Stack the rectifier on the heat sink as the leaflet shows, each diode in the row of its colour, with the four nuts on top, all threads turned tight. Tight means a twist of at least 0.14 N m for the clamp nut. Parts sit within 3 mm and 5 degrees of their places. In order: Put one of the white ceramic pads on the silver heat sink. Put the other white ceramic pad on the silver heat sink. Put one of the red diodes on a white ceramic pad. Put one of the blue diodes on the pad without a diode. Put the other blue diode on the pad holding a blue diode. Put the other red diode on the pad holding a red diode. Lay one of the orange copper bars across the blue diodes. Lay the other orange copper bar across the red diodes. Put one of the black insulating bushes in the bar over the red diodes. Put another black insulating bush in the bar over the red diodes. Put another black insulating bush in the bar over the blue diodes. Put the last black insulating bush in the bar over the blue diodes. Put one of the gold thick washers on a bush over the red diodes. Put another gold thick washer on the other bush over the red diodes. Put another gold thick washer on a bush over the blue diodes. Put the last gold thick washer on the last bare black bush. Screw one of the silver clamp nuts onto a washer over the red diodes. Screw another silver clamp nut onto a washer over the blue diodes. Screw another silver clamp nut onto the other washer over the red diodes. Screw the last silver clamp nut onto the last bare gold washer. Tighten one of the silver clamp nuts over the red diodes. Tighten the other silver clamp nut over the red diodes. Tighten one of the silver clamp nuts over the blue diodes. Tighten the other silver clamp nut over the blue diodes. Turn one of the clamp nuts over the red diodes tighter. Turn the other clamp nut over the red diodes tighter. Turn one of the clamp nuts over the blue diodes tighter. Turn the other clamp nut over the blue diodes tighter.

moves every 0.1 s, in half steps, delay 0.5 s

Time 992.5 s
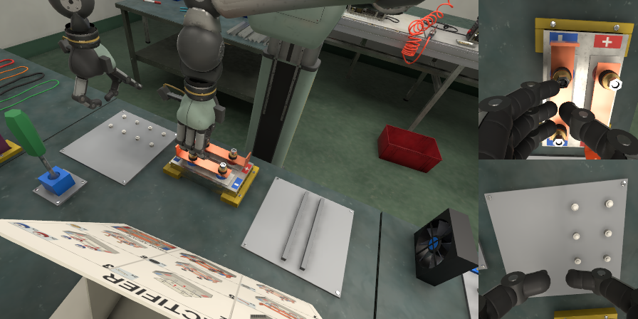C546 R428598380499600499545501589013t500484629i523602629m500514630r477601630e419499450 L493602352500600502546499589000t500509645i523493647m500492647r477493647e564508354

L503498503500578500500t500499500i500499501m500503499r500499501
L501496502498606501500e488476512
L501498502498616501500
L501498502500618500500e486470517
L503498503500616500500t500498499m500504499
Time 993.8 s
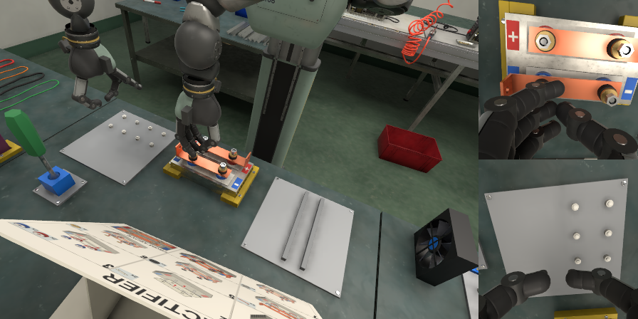C546 R428598380499600499545501589013t500484629i523602629m500514630r477601630e419499449 L493601353502600500586498449000t500507644i523496646m500492647r477497646e559495360

L505498502498612501500e493486514
L504498500498612501500e497496503
L504498498500612500500e497498503
L502498499500612500500e498500501
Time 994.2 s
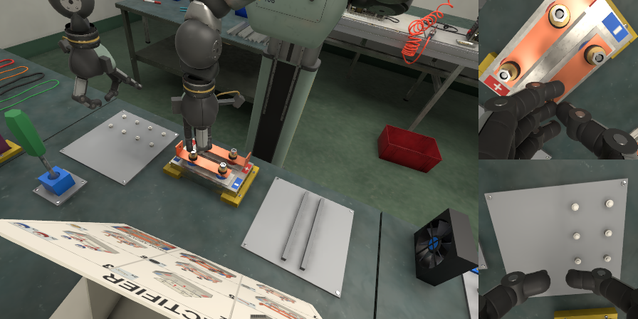C546 R428598380499600499545501589013t500484629i523602629m500514630r477601630e419499449 L493601353502600499525499403000t500507644i523496646m500492647r477497646e557489365

L503498501498612501500e498502501
L503498501498610501500e497500503
L503498501500610500500e496502502
L503498501500612500500e498506496
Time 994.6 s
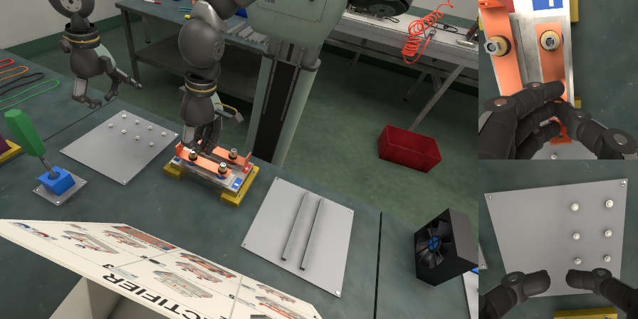C546 R428598380499600499545501589013t500484629i523602629m500514630r477601630e419499449 L493601353500600498442499418000t500507644i523496646m500492647r477497646e556484369

L502498499500612500500e497504499
L502498499498612501500e496502502
L503498501498610501500e496504500
L503500503500610500500e497508497
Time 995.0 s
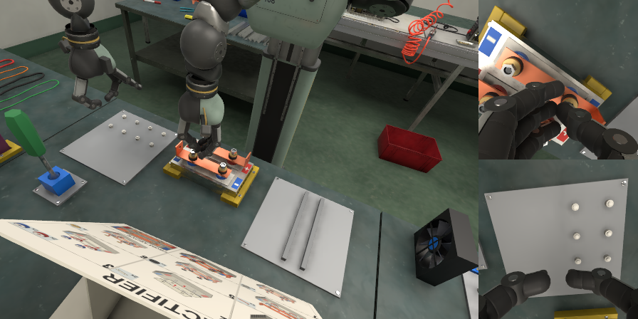C546 R428598380499600499545501589013t500484629i523602629m500514630r477601630e419499449 L493601352499600499400499499000t500507644i523496646m500492647r477497646e556483369

L503498501500610500500
L503498501500614500500t500500499i500498500m500502499r500498500
L501498502498614501500t500505500i500493500m500497499r500493500
L501498502498576501500t500509500i500490500m500494499r500489500
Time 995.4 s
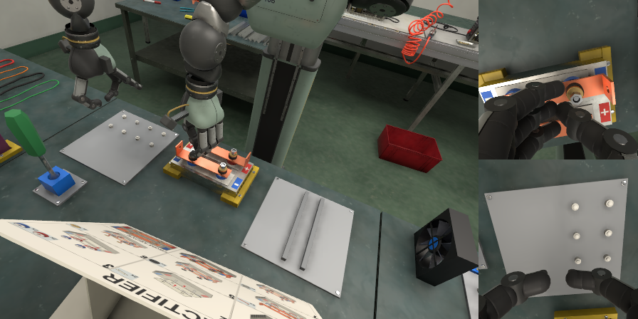C546 R428598380499600499545501589013t500484629i523602629m500514630r477601630e419499449 L493601352499600500426499567000t500507644i523496646m500492647r477497646e556483369

L503498501500528500500t500509501i500491501m500493500r500490501
Li500494501m500495500
Lr500497500
L503498501500496500500
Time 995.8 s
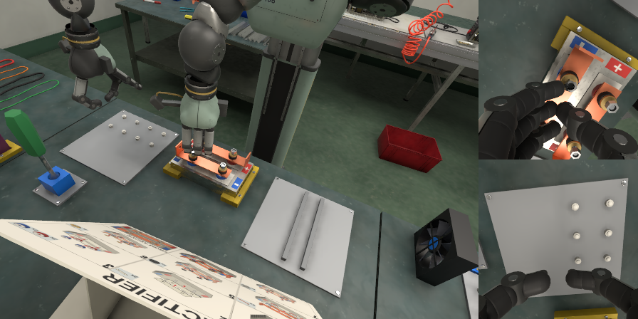C546 R428598380499600499545501589013t500484629i523602629m500514630r477601630e419499449 L493601352500600502513498599000t500507644i523496646m500492647r477497646e554481372

L503494501500460500500e518520471
L503488501501412502500e533530451
L506486499501386502500e535540446
L506488499500384500500e529548451
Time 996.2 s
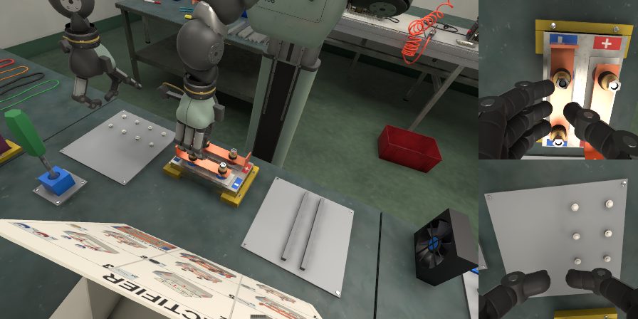C546 R428598380499600499545501589013t500484629i523602629m500514630r477601630e419499449 L493601352500600501546499589011t500515645i523487647m500486647r477486647e552480375

L505492502502382499500
L503496503502382499500
L503498503500384500500
L503500503500384500500
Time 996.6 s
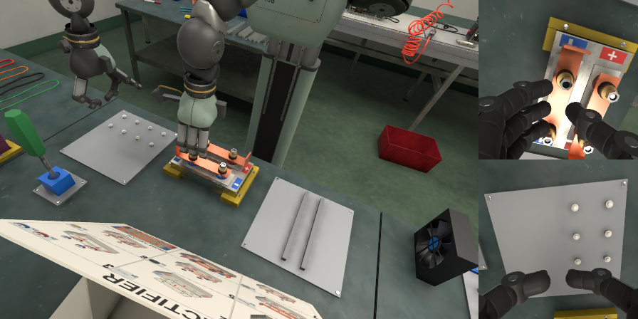C546 R428598380499600499545501589013t500484629i523602629m500514630r477601630e419499449 L492600352499600501514499599013t500516645i523486647m500485646r477485646e556483369

L503500503500384500500
L503498501502382499500
L503498501502384499500e494520496
L503500501500386500500
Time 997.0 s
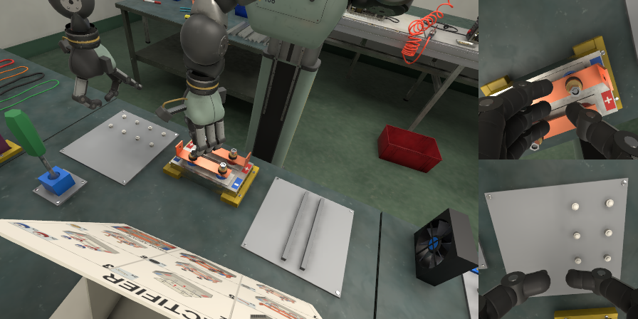C546 R428598380499600499545501589013t500484629i523602629m500514630r477601630e419499449 L493599352498600501431498572013t500517645i523486647m500485646r477485646e562491361

L502498504500386500500
L503498503500384500500e494524496
L503498501500382500500e490510502
L503500501500384500500e487502506
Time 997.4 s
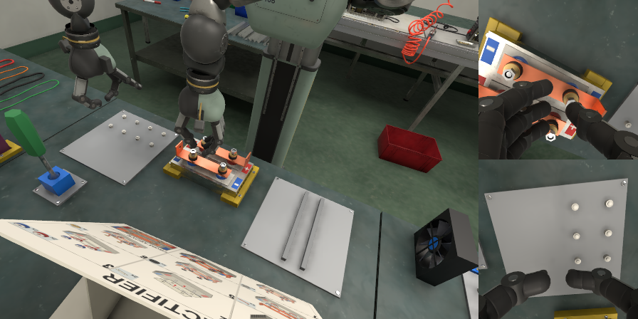C546 R428598380499600499545501589013t500484629i523602629m500514630r477601630e419499449 L493599352499600499400499492014t500517645i523486647m500485646r477485646e564498357

L501500502500384500500e489504505
L501498502500382500500e492498506
L503498501503382501500e493502503
L502498499501380502500e494502502
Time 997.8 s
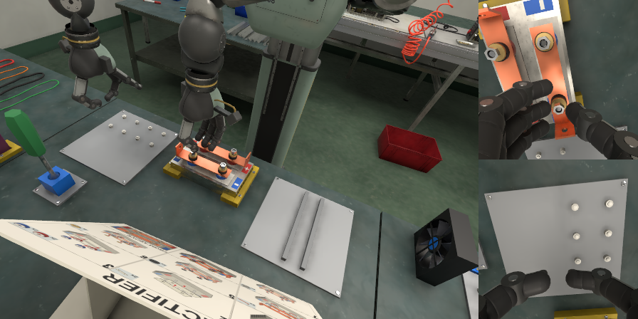C546 R428598380499600499545501589013t500484629i523602629m500514630r477601630e419499449 L493599353500600499434499425014t500517645i523486647m500485646r477485646e564502356

L503500501500384500500e496510500
L503498501500384500500e494508501
L504498500500384500500e498502501
L504498500500386500500e500502500
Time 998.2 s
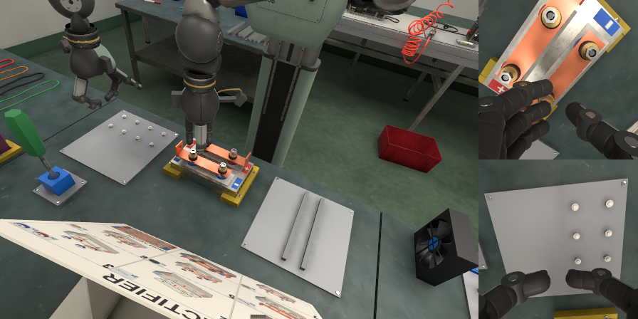C546 R428598380499600499545501589013t500484629i523602629m500514630r477601630e419499449 L493599353502600499527498404014t500517645i523486647m500485646r477485646e562502356

L504498500501388502500e502512495
L503498501501386502500e503506497
L504504498500386500500
L504514500500384500500
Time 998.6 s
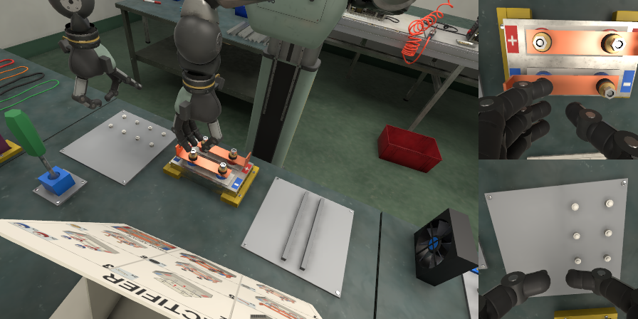C546 R428598380499600499545501589013t500484629i523602629m500514630r477601630e419499449 L492599353502600500592499461014t500517645i523486647m500485646r477485646e562503356

L504516500500410500500t500496500i500504500m500503500r500503500e503530492
L503508501500460500500t500494500i500505500m500505500r500504500e496504502
Li500506500r500504500e494498502
Lt500494500i500506500m500505500r500505500
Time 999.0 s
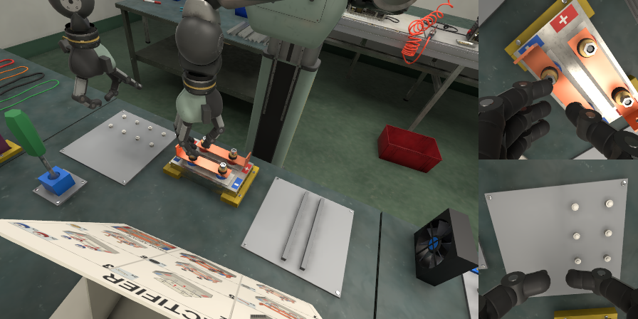C546 R428598380499600499545501589013t500484629i523602629m500514630r477601630e419499449 L493599352501600501589499545014t500517645i523486647m500485646r477485646e563504356

Lt500494500i500506500m500505500r500505500
L504500500t500495500m500505500r500505500
Lm500504500r500505500
Lt500497498i500502499m500502499r500501499
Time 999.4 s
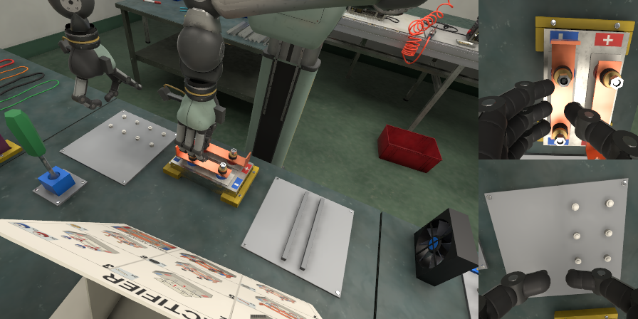C546 R428598380499600499545501589013t500484629i523602629m500514630r477601630e419499450 L493602352500600502546499589009t500514645i523488647m500487647r477487646e564508354

Lt500495498i500503499m500503499r500501500
Li500502499
Lr500501500
hold
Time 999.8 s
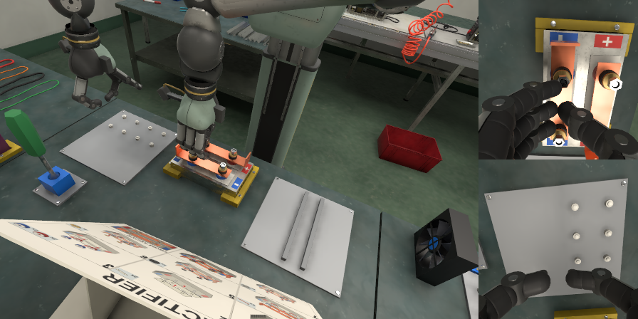C546 R428598380499600499545501589013t500484629i523602629m500514630r477601630e419499449 L493602352500600501546499589000t500508645i523494647m500492647r477492647e564508354

hold
L503498503500504500500
L503496503500518500500
L503498501501556502500
L503498501501596502500e489476511
L502498504500614500500
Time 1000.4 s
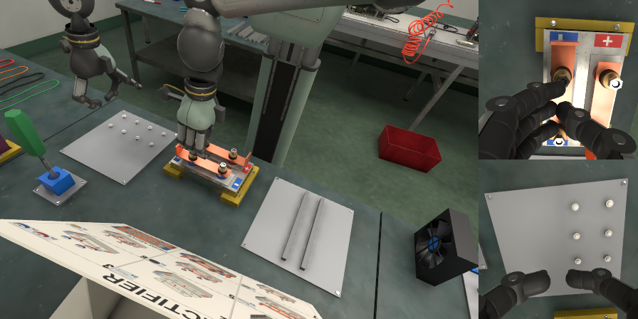C546 R428598380499600499545501589013t500484629i523602629m500514630r477601630e419499449 L493602352500600501546499589000t500506645i523497646m500492647r477495646e564508354

L502496504498616501500e484468518
L501498502500618500500
L503498501500620500500
L503498501500616500500e487468521
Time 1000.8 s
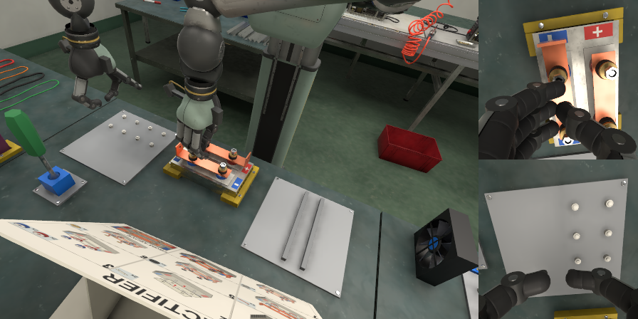C546 R428598380499600499545501589013t500484629i523602629m500514630r477601630e419499449 L493602352500600502570499571000t500506645i523497646m500492647r477495646e564507354

L503498503498616501500
L503498503498616501500
L503498503500618500500e486470523
L503498503500616500500
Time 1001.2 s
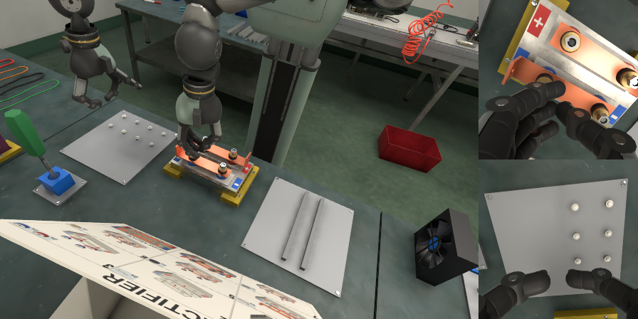C546 R428598380499600499545501589013t500484629i523602629m500514630r477601630e419499449 L493601353502600501599498490000t500506645i523497646m500492647r477495646e561500358

L503498501500618500500
L503498501500616500500e485472526
L504498500500612500500e492482517
L504498500500610500500t500497499
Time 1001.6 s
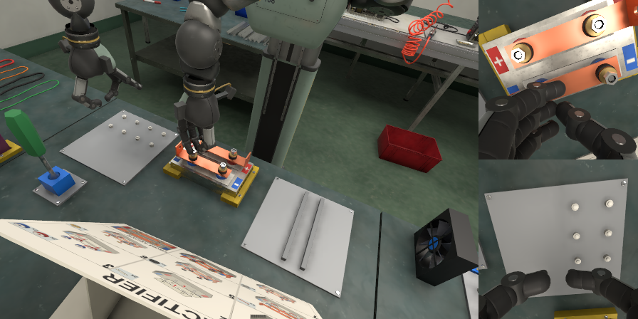C546 R428598380499600499545501589013t500484629i523602629m500514630r477601630e419499449 L493601353502600499564498423000t500506645i523497646m500492647r477495646e559493362

L503498501501610502500e499498503
L503498501499610503500e505502496
L504498500498610501500e500500500
L504498498498612501500e496500502
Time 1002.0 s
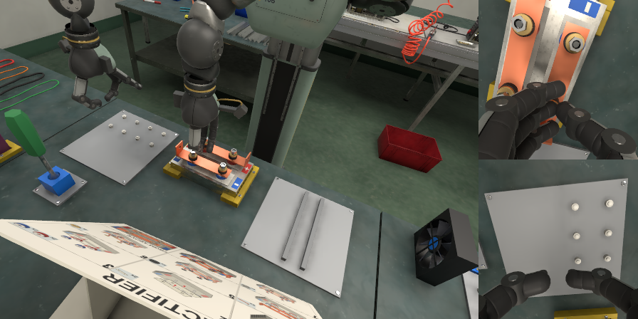C546 R428598380499600499545501589013t500484629i523602629m500514630r477601630e419499449 L493602353501600499480499402000t500506645i523497646m500492647r477495646e556485368

L503498501500612500500t500498498e497504499
L503498501500612500500m500503499e496502502
L502498499498610501500e496502502
L502498499498610501500t500497499e497504499
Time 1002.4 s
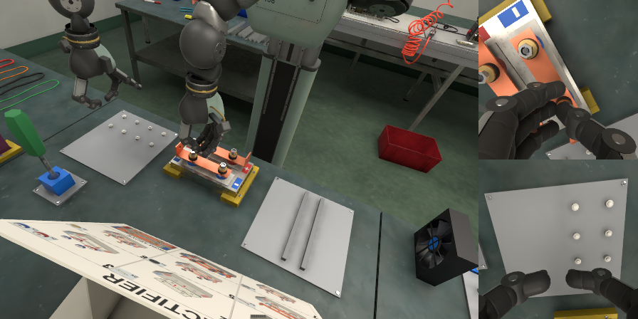C546 R428598380499600499545501589013t500484629i523602629m500514630r477601630e419499449 L493602353499600499414499449000t500506645i523497646m500492647r477495646e556484369

L503498501500612500500t500497499e498508496
L503498501500614500500e498508496
L503500501500612500500
L503498501498610501500r500499500
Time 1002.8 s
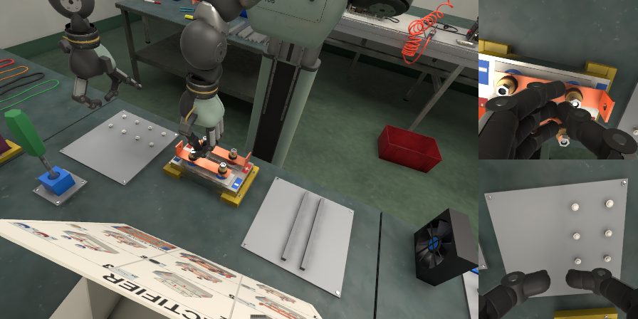C546 R428598380499600499545501589013t500484629i523602629m500514630r477601630e419499449 L493601353499600500405499531000t500507645i523497646m500492647r477495646e556483369

L501498502498614501500t500502499i500496500m500499499r500496500
L501498502500598500500t500508500i500490501m500495499r500492501
L503498501500550500500t500510500i500488500m500493499r500491500
L504498500500516500500i500491501
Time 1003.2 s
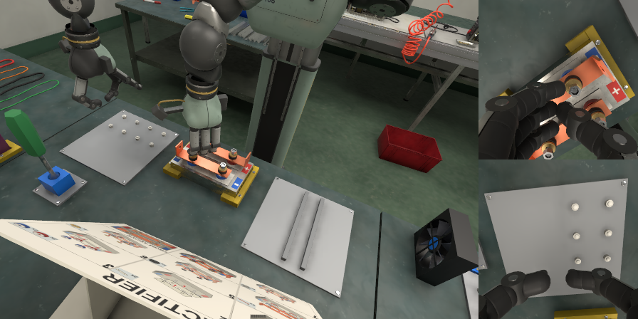C546 R428598380499600499545501589013t500484629i523602629m500514630r477601630e419499449 L493601352499600501461499592000t500507645i523497646m500492647r477495646e556483369

Lr500496500
L503498501
L501496502501480502500i500499500e512516477
L503490501501434502500e526524459
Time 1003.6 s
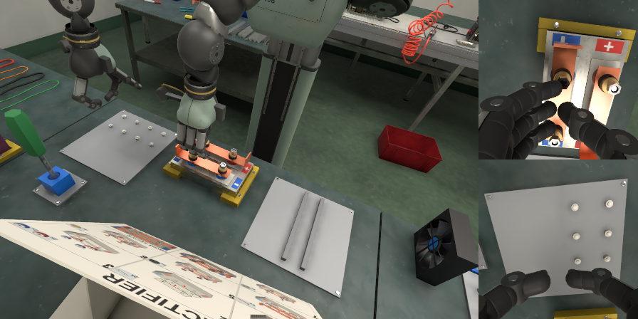C546 R428598380499600499545501589013t500484629i523602629m500514630r477601630e419499449 L493602352500600501539499592000t500509644i523494646m500491647r477492646e552480375

L506488499500398500500e533532451
L504488500500384500500e534546446
L504490500500380500500e528550453
L504494500502382499500
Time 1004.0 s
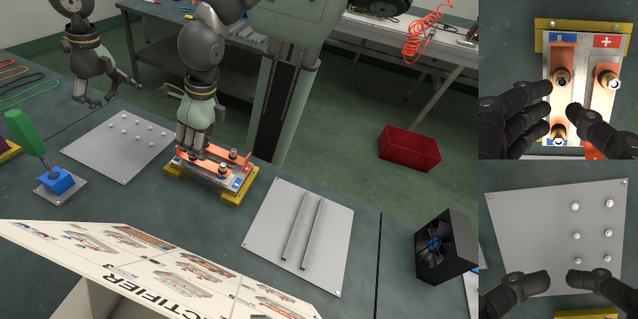C546 R428598380499600499545501589013t500484629i523602629m500514630r477601630e419499449 L493601352500600502546499589014t500516645i523486647m500485646r477485646e552479376

L503496503502382499500
L503498503500382500500
L503500503500384500500
L503500503500384500500
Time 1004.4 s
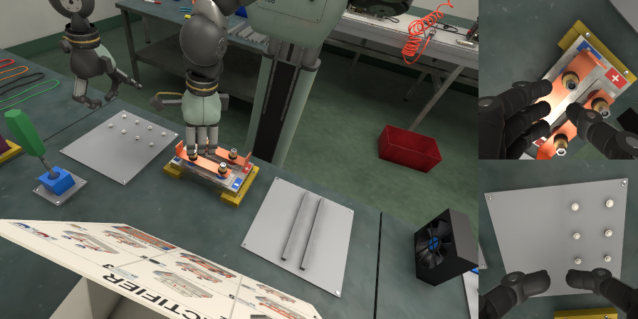C546 R428598380499600499545501589013t500484629i523602629m500514630r477601630e419499449 L493599352498600501470499595014t500517645i523485647m500485646r477485646e559486365

L503500501500386500500e495524493
L503498501502386499500
L502498504500386500500
L503500503500384500500e493528494
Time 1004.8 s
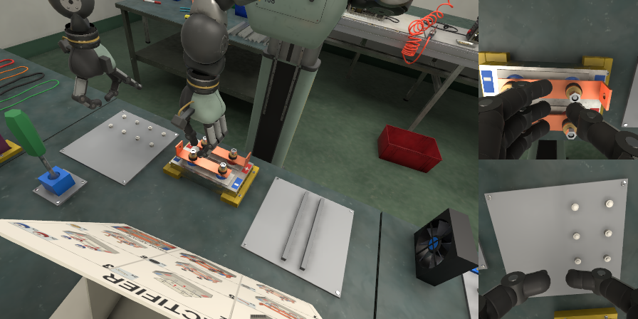C546 R428598380499600499545501589013t500484629i523602629m500514630r477601630e419499450 L493599353498600500407498536014t500517645i523485647m500485646r477485646e563494359

L503498501500384500500e491516499
L503498501500382500500e490510502
L501498502500386500500e490498507
L503498501500382500500e492498506
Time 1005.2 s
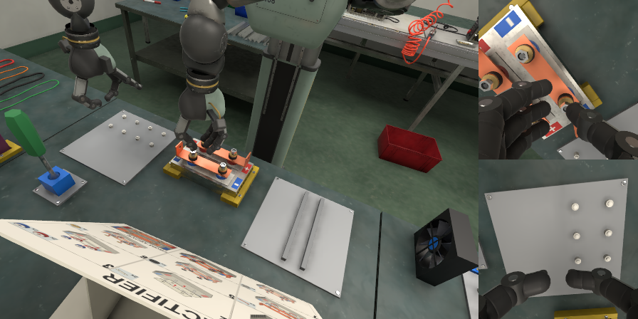C546 R428598380499600499545501589013t500484629i523602629m500514630r477601630e419499449 L493599353499600499413499450014t500517645i523485647m500485646r477485646e564499356

L503498501500384500500e493498505
L503500501501382502500e493500503
L502498499501380502500e494500502
L503498501501380502500e496506500
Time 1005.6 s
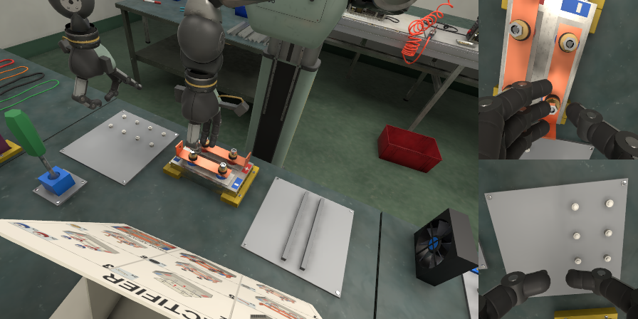C546 R428598380499600499545501589013t500484629i523602629m500514630r477601630e419499449 L493599353501600498472499404014t500517645i523485647m500485646r477485646e563503356

L503498501500382500500e497510499
L503498501502388499500e497510499
L503498501500388500500e499508498
L504498500500386500500e502500499
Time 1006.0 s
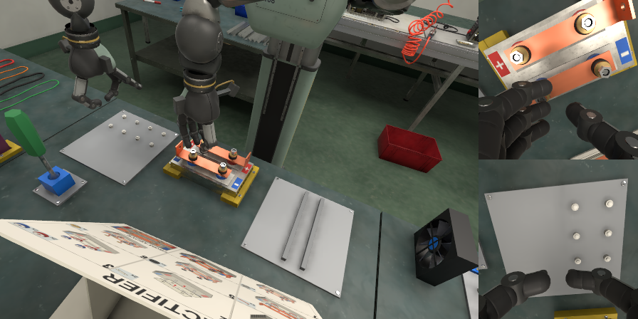C546 R428598380499600499545501589013t500484629i523602629m500514630r477601630e419499449 L493599353502600499566498425014t500517645i523485647m500485646r477485646e562502356

L504500500501386502500
L504508498501386502500e507526491
L504518500500394500500t500499500i500502500m500501500r500501500
L503514501500432500500t500496500i500505500m500504500r500505500
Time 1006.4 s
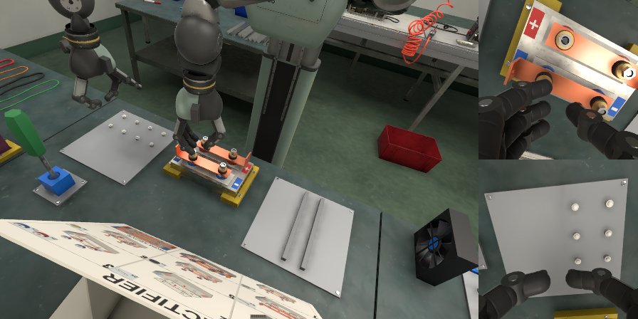C546 R428598380499600499545501589013t500484629i523602629m500514630r477601630e419499449 L493599353502600501600498493014t500517645i523485647m500485646r477485646e562503356

hold
Lt500496500i500505500m500505500r500505500
Lt500496500i500505500m500505500r500505500
Lt500496500i500505500m500505500r500505500
